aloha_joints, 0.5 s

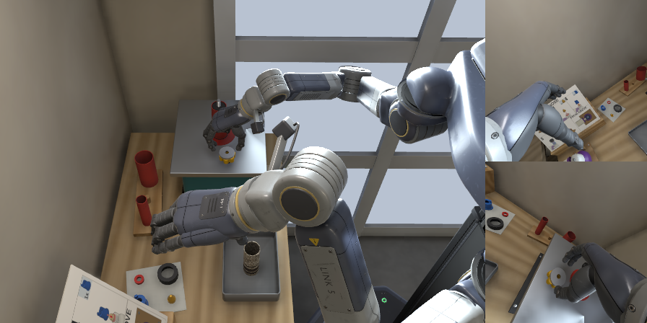R joints 72 66 -73 104 49 -80 32, 509 -342 232, 0 0 -100, 99 -15 0, 52, tips 15 13 124, 24 81 125, 6 81 125, -10 40 66, -21 39 59. L joints 23 105 -33 71 61 -109 29, 554 136 578, 9 -13 -99, -98 17 -11, 96, tips 15 12 123, 21 -106 124, 4 -106 125, -13 -107 122, -28 -104 102. Torso joints 593. Base. Camera 522 486 1163, -5 -64 -77, -100 6 1
[0.401, 1.824, -0.568, 1.232, 1.059, -1.897, 0.499, 1.00, 0.015, 0.012, 0.123, 0.021, -0.106, 0.124, 0.004, -0.106, 0.125, -0.013, -0.107, 0.122, -0.028, -0.104, 0.102, 1.249, 1.149, -1.272, 1.821, 0.858, -1.389, 0.556, 0.55, 0.015, 0.013, 0.124, 0.024, 0.081, 0.125, 0.006, 0.081, 0.125, -0.010, 0.040, 0.066, -0.021, 0.039, 0.059, 0.593, 0.000, 0.000, 0.000]

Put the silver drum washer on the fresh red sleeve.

[0.401, 1.824, -0.568, 1.232, 1.059, -1.897, 0.499, 1.00, 0.015, 0.012, 0.123, 0.021, -0.106, 0.124, 0.004, -0.106, 0.125, -0.013, -0.107, 0.122, -0.028, -0.104, 0.102, 1.268, 1.093, -1.317, 1.812, 0.805, -1.344, 0.542, 0.39, 0.015, 0.020, 0.124, 0.024, 0.071, 0.126, 0.006, 0.073, 0.125, -0.010, 0.040, 0.065, -0.021, 0.039, 0.060, 0.593, 0.000, 0.000, 0.000]
